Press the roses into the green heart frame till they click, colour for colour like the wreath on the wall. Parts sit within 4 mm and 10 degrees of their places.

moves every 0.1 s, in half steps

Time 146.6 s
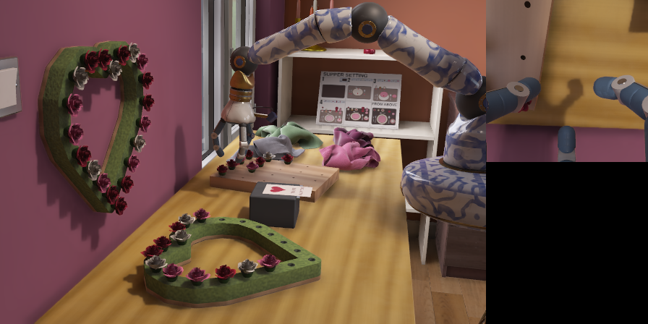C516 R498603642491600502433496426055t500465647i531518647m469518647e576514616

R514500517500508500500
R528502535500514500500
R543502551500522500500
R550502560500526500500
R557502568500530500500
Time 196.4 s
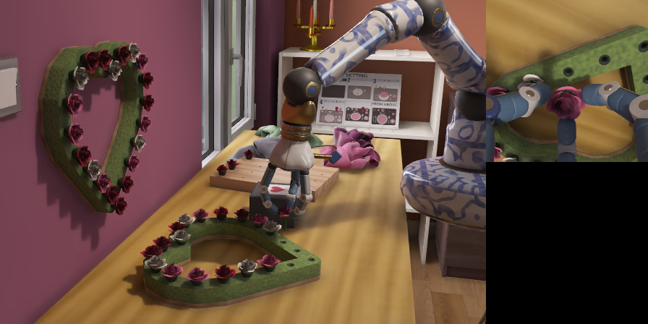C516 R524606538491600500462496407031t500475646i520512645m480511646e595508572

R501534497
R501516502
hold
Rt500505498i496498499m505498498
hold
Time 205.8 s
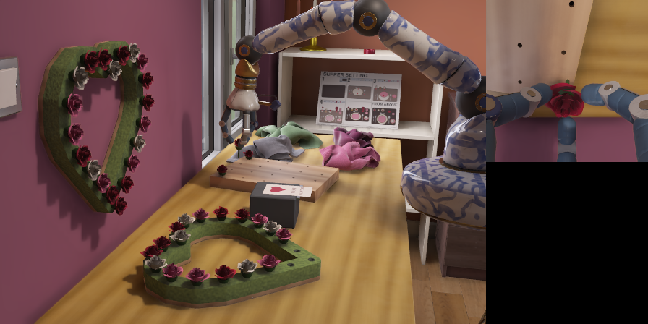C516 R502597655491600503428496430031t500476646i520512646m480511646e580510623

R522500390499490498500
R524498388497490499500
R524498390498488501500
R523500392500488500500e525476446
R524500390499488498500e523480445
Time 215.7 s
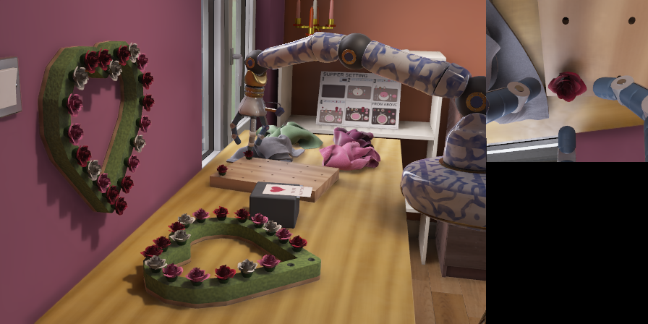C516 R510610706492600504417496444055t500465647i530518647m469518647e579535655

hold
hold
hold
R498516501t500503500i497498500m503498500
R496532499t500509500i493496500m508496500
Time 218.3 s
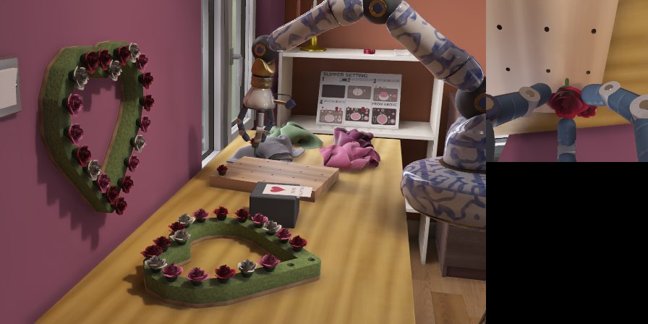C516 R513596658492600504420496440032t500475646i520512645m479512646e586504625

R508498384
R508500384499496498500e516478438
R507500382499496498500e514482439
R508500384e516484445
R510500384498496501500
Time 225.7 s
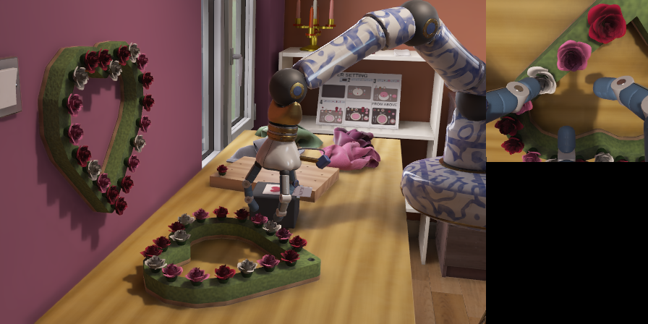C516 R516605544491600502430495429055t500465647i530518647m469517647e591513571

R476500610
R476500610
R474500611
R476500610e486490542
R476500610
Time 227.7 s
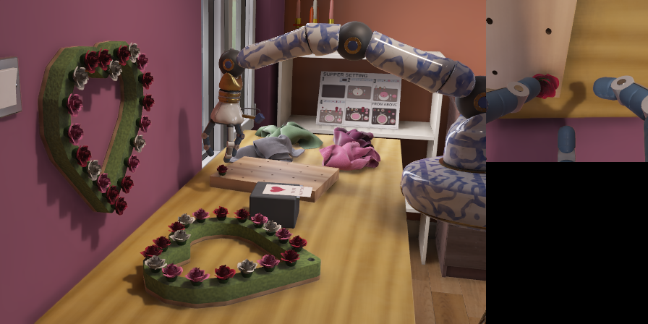C516 R491606657492600502428495430055t500464647i530518647m469517647e572526629

R488522556
R493526531
R496516514
hold
hold
hold
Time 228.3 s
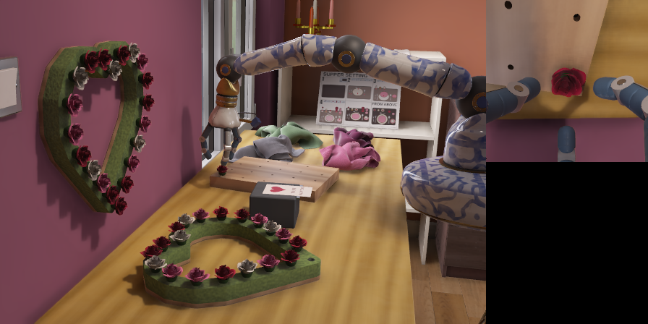C516 R489610663491600502428495430055t500464647i530518647m469517647e570535634

R502516499t500506500i495497500m506497500
R504532501t500511500i490494500m511494500
R503536501t500512500i490494500m511494500
R500528500t500504499i495497498m506497498
R500516500t500501500i498499500m502499500
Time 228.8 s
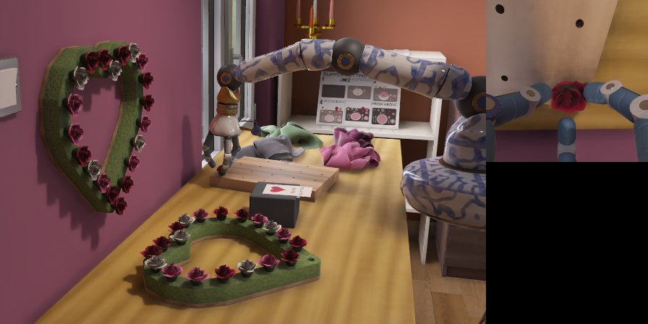C516 R489616663491600502428495430034t500475646i522513647m479512647e569536634

R500512500t500502500i496497499m503498499
Rt500507499i493495498m507496498
Rt500506499i494496498
R500498500t500505498i494496498
R500494500i495496498
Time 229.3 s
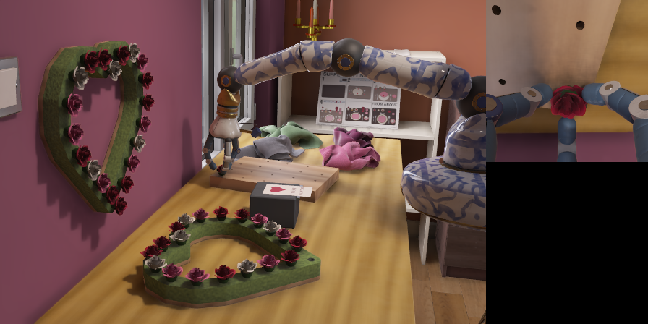C516 R490617663491600502428495430031t500476647i521512646m480511646e569537634

R500474500t500504498m505497498
R499452498i496497498m504497498
R501430496t500503499
R505420488
R513426460e514440464
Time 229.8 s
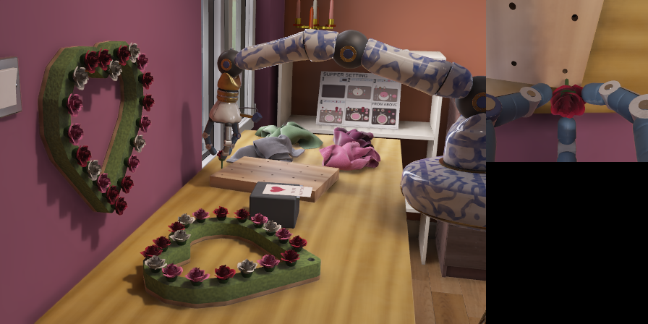C516 R490604662491600502428495430031t500476646i521512646m481511646e571530633

R522442428
R528466403
R532486396
R534498393t500505498m505497498
R533500391i495497498
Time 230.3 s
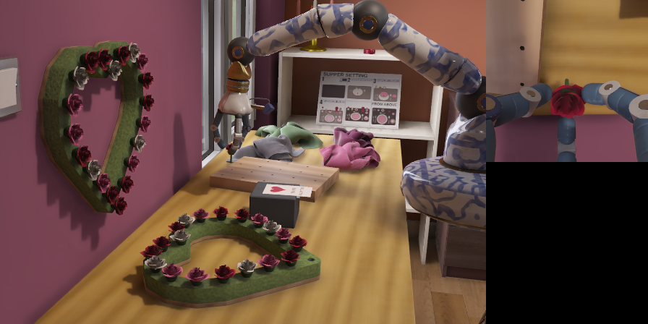C516 R496597641491600502428495430031t500476646i521512646m481511646e578512618

R533498391499498498500
R533498391
R532500394i495497499
R534500393t500503499i497498499m504497498
R534500393
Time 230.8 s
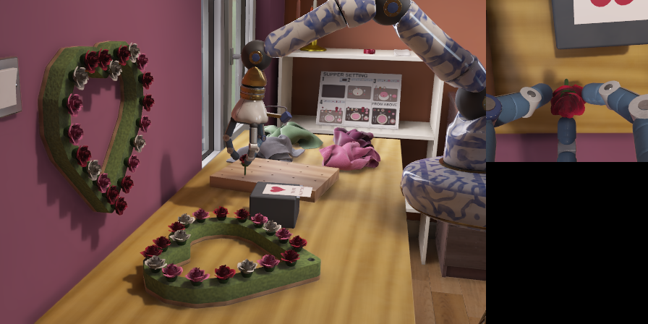C516 R506597610491600502429495430031t500476646i521512647m481511646e586503604

R533500391i496497499
R533498391500498500500m503497499
R534500393
R533498391e524496449
R531500392e521500447
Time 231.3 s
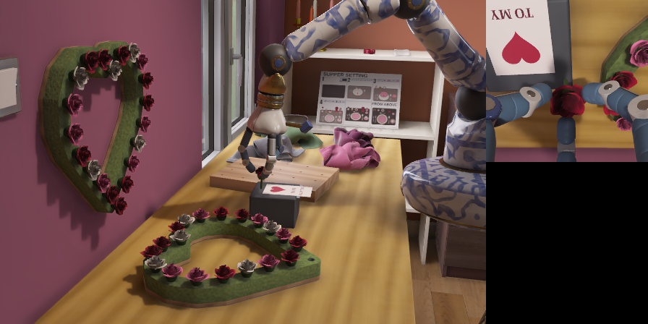C516 R515597582491600503429496429031t500476646i521512647m480510646e593499591

R533500391
R534500393
R534500393497498499500
R533500391
R534500393
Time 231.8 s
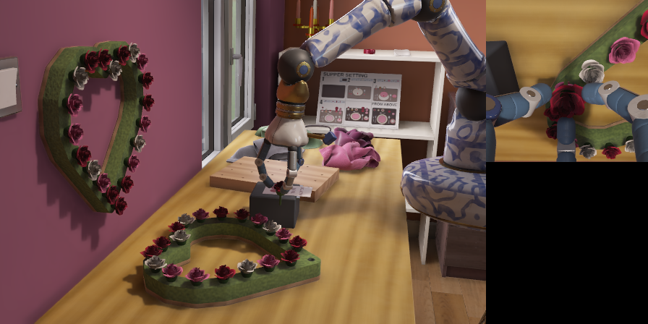C516 R523597554492600502430496429031t500476646i521512647m480510646e597500579

R534500393
R534500393
R532502394500498500500
R531510398
R529522405
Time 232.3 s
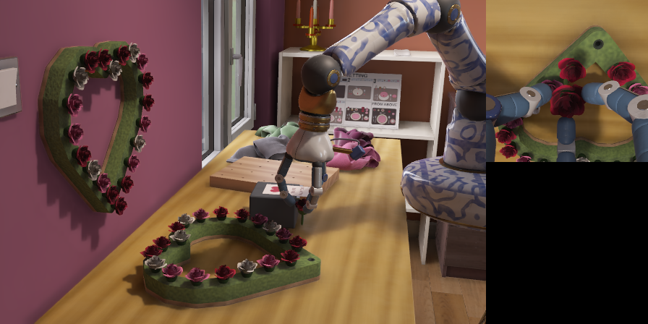C516 R532597527492600503430497428031t500476646i521512647m480511646e600507567

R521540433
R511552467
R505546488t500505499i496497498m505497498
R501532497t500504499i497497498m504497498
R500518500
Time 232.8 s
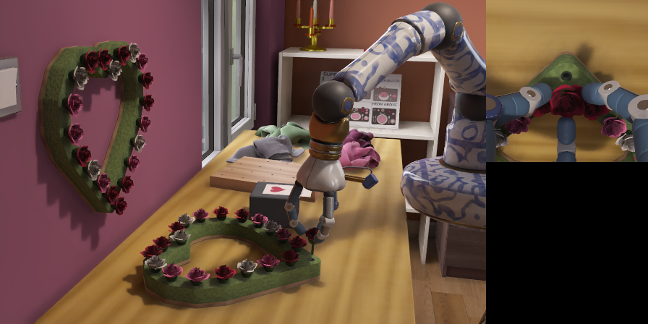C516 R535608517492600503430496428031t500476647i521512647m480511646e599514560

hold
hold
R501498502
hold
R498502501
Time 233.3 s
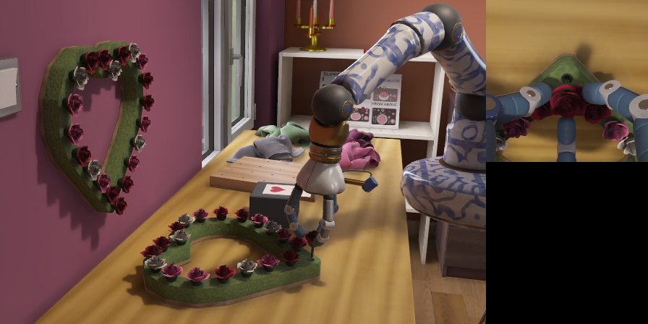C516 R535609517492600503430496428031t500476647i521512647m480511646e599514560

R496508501e502506493
R498518501
R500526500
R500520500
hold
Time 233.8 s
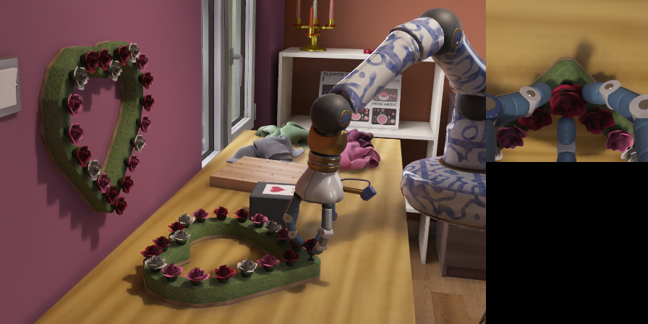C516 R535613517492600503430496428032t500476647i521512647m480511646e599516559

hold
hold
hold
R499510503t500503499i497498499m503498499
R499520503t500501500i499499500m501499500
R498516501t500499500i501500500m499500500
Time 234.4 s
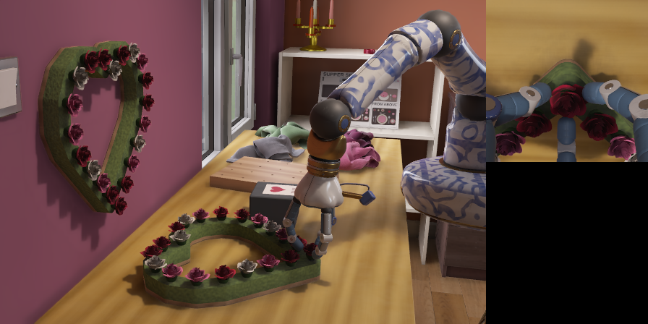C516 R534616517492600503430496428033t500475647i522512647m480511646e598517559

R500502500t500499500i501501500m499501500
R501486502t500498500i502501500m498501500
R500478500t500498500i502501500
R500482500
Rm498501500
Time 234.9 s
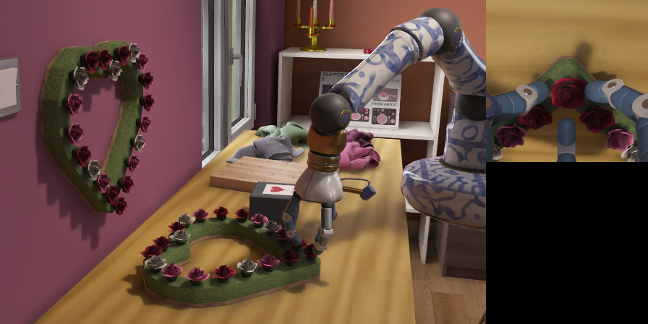C516 R534613517492600503430496428038t500472647i524513647m478512647e599516559

hold
Rm498501500
Rt500504500i497499500m503499500
R502494499t500510500i492496500m508496500
R502488499t500513500i489494500m511494500
Rt500504498i495497498m504498498
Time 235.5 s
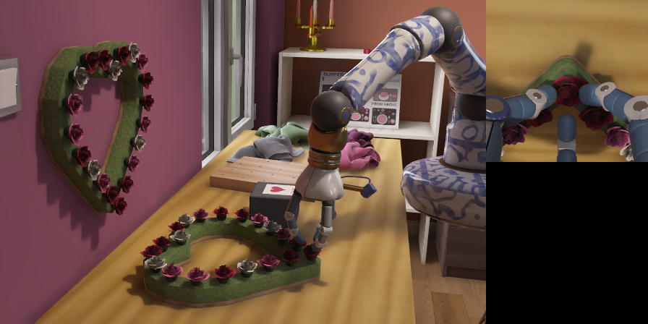C516 R535611517492600503430496428021t500483647i517510647m484509647e599516559

Rt500511495i486492493m514492493
R500508500t500502500i497498500m503499500
R500518500t500507498i492496497m508496497
R498526501t500511495i487493493m513493493
R498534501t500508496i491495495m510494494
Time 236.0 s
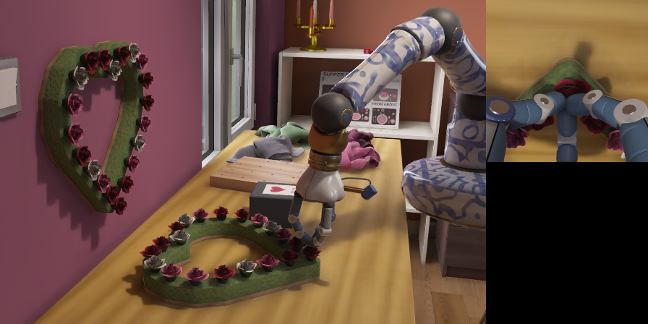C516 R535613517492600502430496428000t500490643i505503641m494503642e599516559

R496532499t500501500i500499500m501499499
Rt500498502i504502503m497502502
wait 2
R496506499t500496503i506503504m496503503
R497482499t500487504i514508505m488508504
R497462499t500482503i523513505m479513504
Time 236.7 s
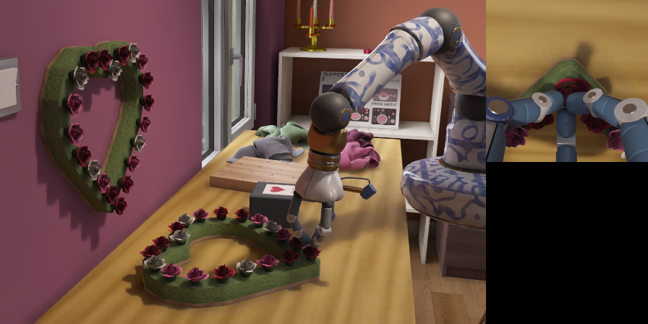C516 R535612517492600503430497428009t500486645i510505643m489506644e599516559

R501448502t500477502i522513503m479513503
R503438501
R508430498t500491500
R525424492
R543428489
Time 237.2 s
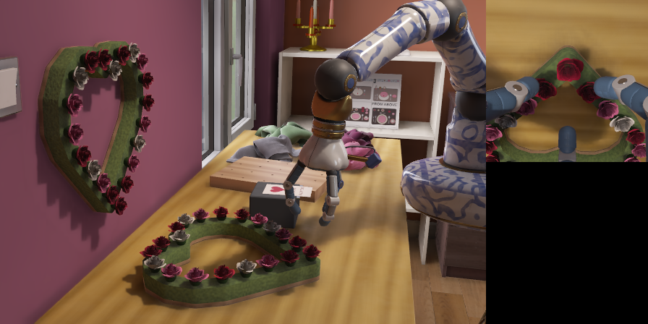C516 R537596517492600502430496428057t500463647i532518646m469518647e603508563

R552444486m499500500
R554460485
R545476488
R531484492
R514492498
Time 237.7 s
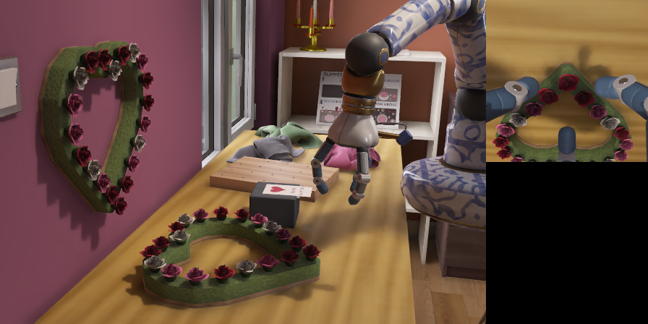C516 R548586514491600502430496428057t500463647i532518646m468518647e611500564

hold
R500500500
hold
hold
hold
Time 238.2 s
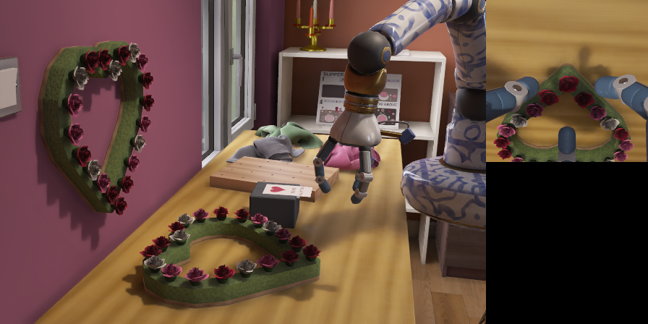C516 R549585513492600503430496428057t500463647i532518646m468518647e612500564

hold
hold
hold
hold
hold
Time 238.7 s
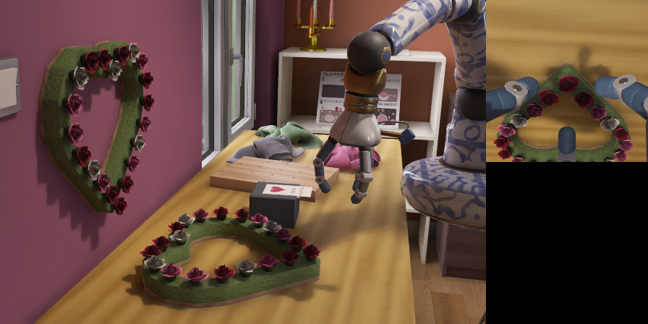C516 R549585513492600503430496428057t500463647i532518646m468518647e612500564

done
